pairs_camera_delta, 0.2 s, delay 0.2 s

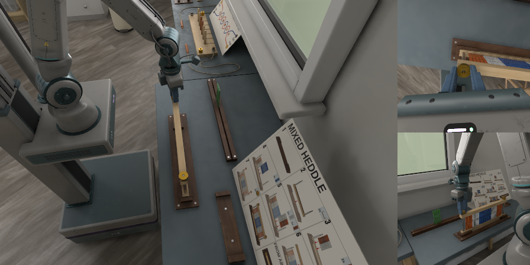R -92 -136 909, 1 61 79, 36 74 -57, 25. Camera 790, -1 -61 -79

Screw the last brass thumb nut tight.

position x=+0 y=-2 z=+0 rotation rx=-0.2 ry=-2.0 rz=-3.1 grip=+11
